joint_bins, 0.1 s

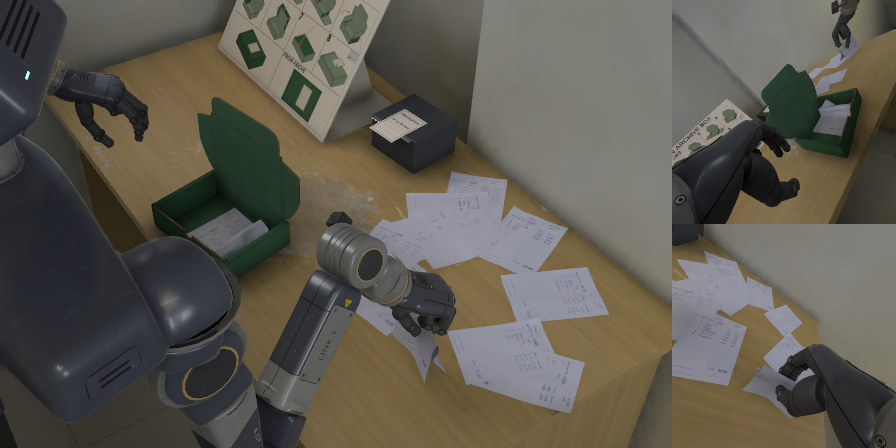R joints 8 16 -12 117 -13 -98 22, 462 -228 79, 0 0 -100, 92 -39 0, 0, tips 16 45 121, 23 58 124, 6 58 123, -10 43 56, -22 42 51. L joints 55 34 -2 92 65 -115 -62, 420 387 136, 22 -22 -95, -67 67 -31, 40, tips 15 -19 124, 24 -74 126, 6 -74 125, -10 -40 66, -21 -39 60. Torso joints 494. Base. Camera -251 -726 1060, 55 50 -67, 68 -73 0

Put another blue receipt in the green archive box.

134 138 121 130 131 117 129 2 128 128 128 128 128 128 128 128 128 128 128 128 128 128 128 128 128 128 128 128 128 128 108 128 128 128 128 128 128 128 128 128 128 128 128 128 128 128 128 128 128 128
